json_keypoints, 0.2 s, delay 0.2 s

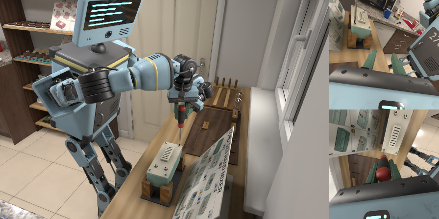R 532 -170 294, 0 0 -100, -90 -44 0, 29. L 476 23 183, -46 -81 -36, -88 40 24, 42. Base. Camera 714 -910 760, -28 82 -50, 94 33 2
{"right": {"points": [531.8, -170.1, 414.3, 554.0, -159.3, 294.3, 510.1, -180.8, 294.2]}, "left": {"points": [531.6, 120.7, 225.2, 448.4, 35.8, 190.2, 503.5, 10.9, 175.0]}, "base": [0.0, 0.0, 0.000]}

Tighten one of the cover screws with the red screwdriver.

{"right": {"points": [531.5, -170.5, 421.6, 542.9, -167.4, 301.7, 523.1, -172.7, 301.4]}, "left": {"points": [532.2, 121.0, 225.0, 448.9, 36.0, 190.1, 504.0, 11.2, 174.8]}, "base": [0.1, -0.2, 0.000]}
